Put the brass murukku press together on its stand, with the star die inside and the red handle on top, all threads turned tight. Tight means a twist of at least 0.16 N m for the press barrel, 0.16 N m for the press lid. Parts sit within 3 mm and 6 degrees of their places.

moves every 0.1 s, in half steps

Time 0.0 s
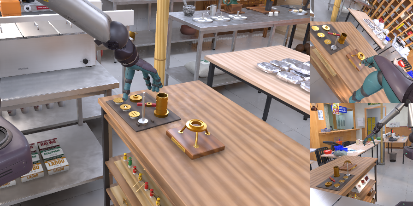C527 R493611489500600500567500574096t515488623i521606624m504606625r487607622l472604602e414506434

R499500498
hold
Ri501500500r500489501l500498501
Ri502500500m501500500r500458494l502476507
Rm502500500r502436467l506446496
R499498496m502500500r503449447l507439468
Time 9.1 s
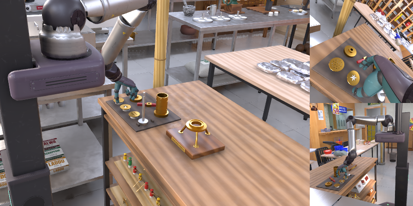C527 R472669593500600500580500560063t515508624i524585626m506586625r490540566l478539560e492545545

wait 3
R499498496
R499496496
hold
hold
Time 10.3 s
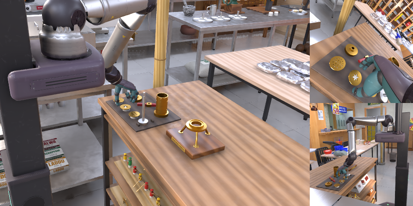C527 R472674593500600500580500560063t515508624i524585626m506586625r490540566l478539560e491549546

R500538500
hold
hold
hold
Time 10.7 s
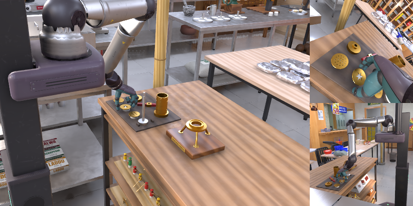C527 R472679593500600500580500560063t515508624i524585626m506586625r490540566l478539560e491553546

hold
Rt500505500i500490500m500489500
hold
Rt500505500i500496500m500495500
Rt500504500i500497500m500497500
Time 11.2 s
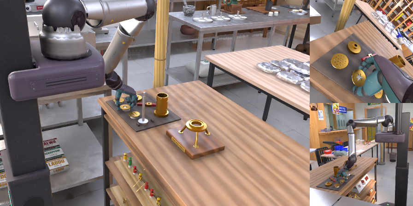C527 R473679593500600500580500560050t515513624i524578626m506577625r490540566l478539560e491554546

Rt500504500m500499500
Rt500504500
Rt500503500r500500499l500500499
Rt500504499i500498499m500498499r500500497l501500498
Rt500505499i500496499m500497499l501500497
Rr500500497
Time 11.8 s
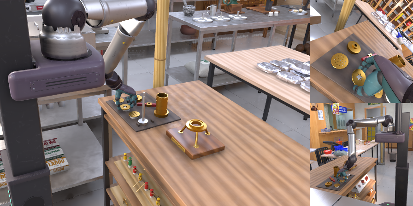C527 R472679593500600500580500560047t515514624i524576625m506576625r490540564l479539557e491554546

R501486497r500501497l500501498
R501464497
R504434495
R507406493
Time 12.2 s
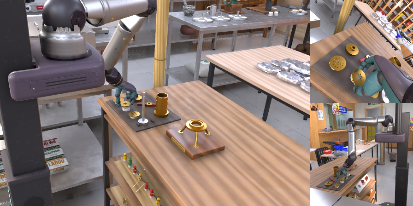C527 R473673593500600500580500560047t515514624i524576625m506576625r490541561l479540556e491550546

R513384487
R522372479e528388463
R536372467500502500500e534386449
R551378457e537386435
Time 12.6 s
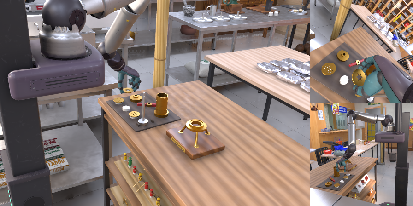C527 R477653590500600500581500559047t515514624i524576625m506576625r490541561l479540556e496532540

R567392445e537394425
R581410433500502500500e538404416
R591432424e540422412
R600454418500504500500e543436408
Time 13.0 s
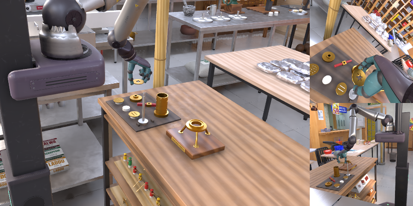C527 R490639580500600501581499558047t515514624i524576625m506576625r490541561l479540556e502516527

R606472414e542456411
R608490413t501505500i499497500l500500499e545472411
R609504410500502500500e544486414
R607514411500502500500e546498413
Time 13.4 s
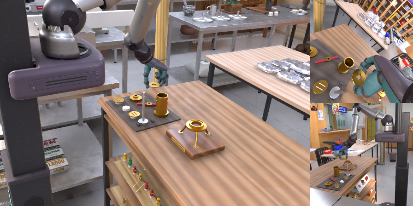C527 R508638566500600500582500557047t515514624i524576626m506576625r490541561l478540555e509510513

R607522411500504500500e544508417
R607526411e542514415
R608530413e541520416
R607532411500502500500e538524416
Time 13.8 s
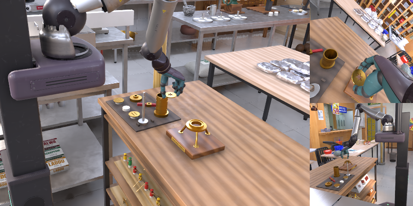C527 R525642553500600500583500556047t515514624i523576626m506576625r490541561l478540555e516511499

R606536414500502500500e535530418
R602540414e533538419
R595546422500502500500e530544425
R584550431e528550434
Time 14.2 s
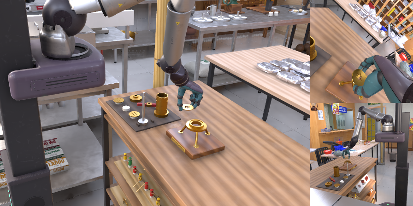C527 R542649540500600500584500555047t515514624i523576626m506576625r490541561l478540555e522517486

R565552446e524554449
R545552463e520554465
R526542478499502498500e516546480
Re509528492
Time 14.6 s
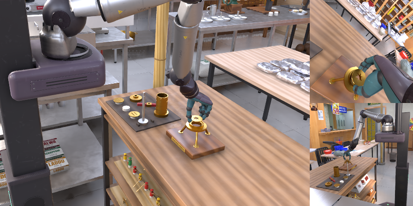C527 R550657534500600500584500555047t515514624i523576626m506576625r490541561l478540555e526525479

hold
hold
R497498499502500499500
hold
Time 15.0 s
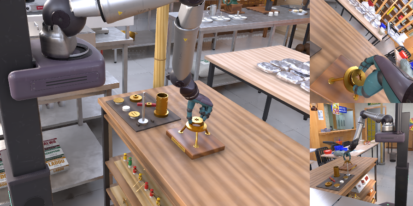C527 R550658534500600500584500554047t515514624i523576626m506576625r490541561l478540555e526527478

hold
R499498498
R499500498
R500502500
R502506499
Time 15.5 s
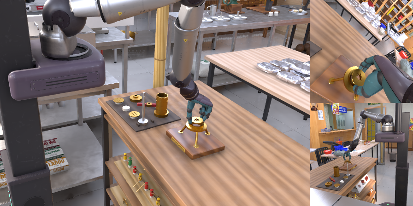C527 R550658533500600500584500554047t515514624i523576626m506576625r490541561l478540555e526527478

hold
hold
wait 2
Rt500502500i500499500m500499500
Rt500501500i500499500m500499500
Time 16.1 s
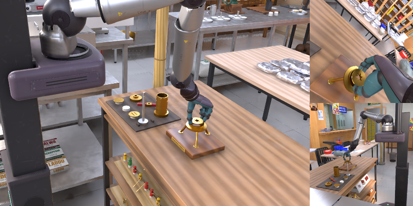C527 R550659533500600500584499554048t515514624i523576626m506576625r490541561l478540555e527528478

Rt500498500i500502500m500502500
Rt500496500i500504500m500505500
Rt500496500i500504500
Rt500499500i500505500m500504500r500500502l500500501
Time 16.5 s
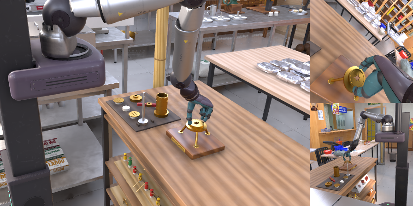C527 R550659533500600500584499554056t515510624i524580626m506580625r490541561l478540555e527528478

Ri500503500l500500502
hold
Rm500501500r500500502l500500502
Rr500500502
Rr500500502l500500502
Rl501500501
Rr500499501
Rr500499501l501499501
R497496502t500495500i500505500m500505500
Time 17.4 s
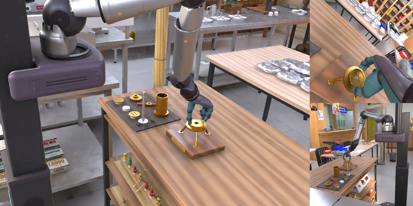C527 R550659533500600500584499554057t515511624i524582626m506582625r490540566l479540559e527528478

R490482514
R479464530500498500500
R460456560500492500500
R441458586500486500500
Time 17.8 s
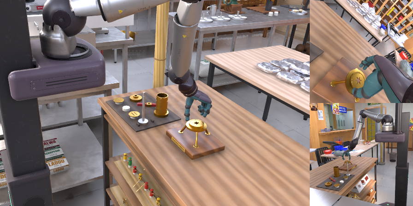C527 R548655537500600500583500555066t515506624i524587626m506587625r490540566l479539560e525524481

R428470606500478500500
R421478616500474500500
R421486621500472500500
R419490622500470500500e470498596
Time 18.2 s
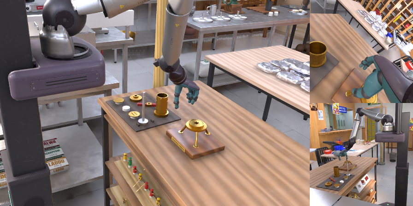C527 R536651556500600500576500566066t515506624i524587626m506587625r490540566l479539560e521520496

R421494621500472500500e467502593
R420496619500472500500e464506591
R425498609500476500500e464508583
R432500597500478500500e462508577
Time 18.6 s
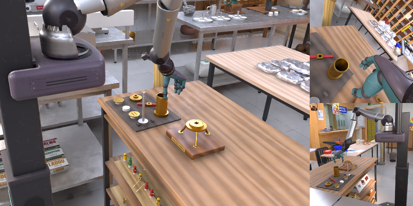C527 R523650575500600500564500577066t515506624i524587626m506587625r490540566l479539560e515521511

R448506577500484500500
R459510558500488500500
R475508535
hold
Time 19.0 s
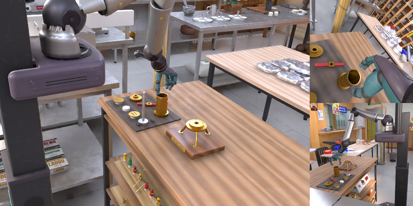C527 R516652586500600499558500581066t515506624i524587626m506587625r490540566l479539560e510522521

R495500503
hold
hold
R501524497
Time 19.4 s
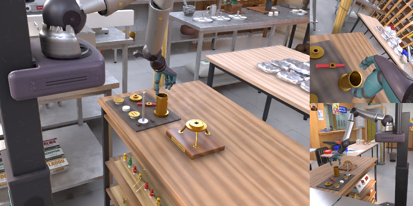C527 R515652587500600500558500581066t515506624i524587626m506587625r490540566l479539560e510523521

R499548496501500502500
R499564496
R501562497
R501542497
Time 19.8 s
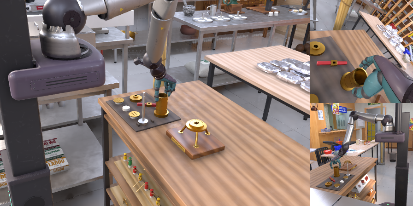C527 R515662587499600500558500581066t515506624i524587626m506587625r490540566l479539560e512531522

hold
hold
R498500497
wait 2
Rt500506500i500496500m500495500
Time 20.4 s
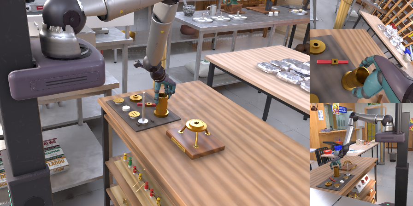C527 R515663587500600500558500581066t515506624i524587626m506587625r490540566l479539560e513534522

hold
Ri500496500m500495500
Rt500505500i500496500m500495500
Ri500495500m500495500
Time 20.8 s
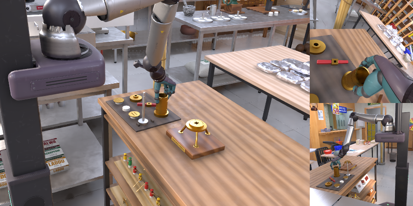C527 R515663587500600500558500581053t515513624i524582626m506580625r490540566l479539560e513534522

Rt500504500m500495500
Rt500499500i500495500m500501500
Ri500495500m500501500
Rt500507499i500497499m500496499r500500499l500500499
Rt501516498i499493499m500492499r500500497l500500498
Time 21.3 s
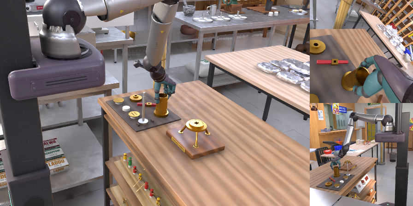C527 R515663587500600500558500581051t515513624i524578626m506579625r490540566l479539559e513534522

Rt501523496i499490498m500489497l501500497
Rm500490498r500500497
Rt501522496i499488498m500489497r500500497l501501497
Rr500500497
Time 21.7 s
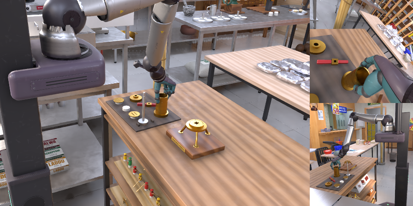C527 R515663587500600500558500581047t515515624i524578625m506577625r490540562l479539556e513534522

R503486493r500500497l500500498
R506470487t502522496r500500497l500500498
R518448469500496500500
R533430448502490499500r500501498l500501498e523436433
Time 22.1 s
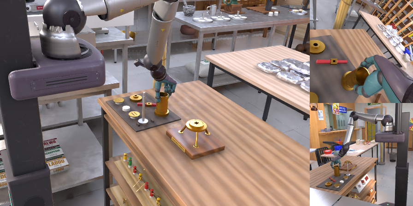C527 R516662586499600500558500581047t515515624i524577625m507577625r490540559l479540554e513531521

R548420423502482499500e534432402
R559420407500478500500e537434378
R565426395500474500500r499501499l500501499e535442363
R566432392500470500500
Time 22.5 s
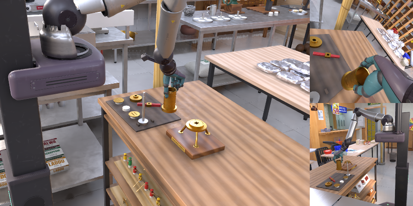C527 R524650575500600500550500587047t515515624i524577625m507577625r491541558l479541552e519520503

R568438389500468500500
R569442386500468500500r500501499
R572448384500470500500
R571454382500472500500
